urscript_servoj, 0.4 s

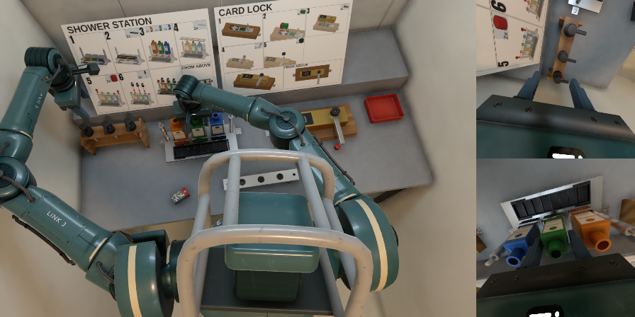R joints 82 -16 -98 40 -91 80 -124, 522 108 112, 0 0 -100, -1 100 0, 51. L joints 111 50 -119 65 -72 84 -79, 552 415 254, 1 -1 -100, -100 -1 -1, 58. Torso joints 442. Base. Camera 19 39 1089, 34 -5 -94, -14 -99 0
servoj([1.4244, -0.2721, -1.7122, 0.6967, -1.5866, 1.3960, -2.1669]) # right
rq_move(138) # right
servoj([1.9347, 0.8720, -2.0729, 1.1350, -1.2611, 1.4634, -1.3723]) # left
rq_move(121) # left
set_torso([0.442])
set_base([0.000, 0.000, 0.0000])

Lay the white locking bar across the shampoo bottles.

servoj([1.5849, -0.1931, -1.6351, 0.8664, -1.5220, 1.5257, -1.9958]) # right
rq_move(121) # right
set_base([0.000, 0.000, 0.0001])
